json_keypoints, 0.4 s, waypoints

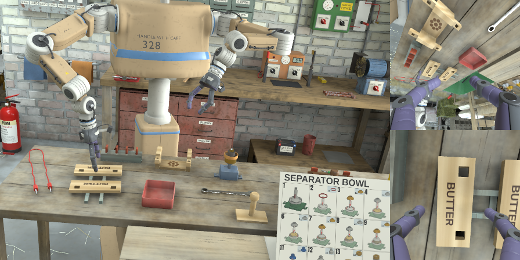R 311 -299 58, 3 20 -98, 99 -15 0, 97, tips 0 -57 146, 0 56 147. L 335 73 280, 22 -50 -83, 91 42 -1, 46, tips 0 32 146, 0 -31 146. Base. Camera 1776 -400 812, -88 29 -38, 28 96 9
{"right": {"points": [307.3, -322.3, 175.2, 252.8, -290.0, 57.7, 368.5, -307.5, 57.5], "thumb": [0.0, -57.3, 146.0], "index": [0.0, 56.3, 146.6]}, "left": {"points": [307.9, 133.8, 380.4, 364.9, 87.1, 280.1, 304.8, 59.4, 280.7], "thumb": [0.0, 31.5, 145.9], "index": [0.0, -31.2, 146.2]}, "base": [0.0, 0.0, 0.000]}

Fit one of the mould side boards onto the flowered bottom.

{"right": {"points": [306.8, -322.7, 172.4, 253.3, -290.6, 54.9, 367.2, -307.8, 54.8], "thumb": [0.0, -52.9, 146.0], "index": [0.0, 54.0, 146.5]}, "left": {"points": [307.9, 133.5, 380.3, 365.0, 86.8, 280.0, 304.7, 59.1, 280.4], "thumb": [0.0, 31.8, 145.9], "index": [0.0, -31.6, 146.0]}, "base": [0.1, 0.0, 0.000]}
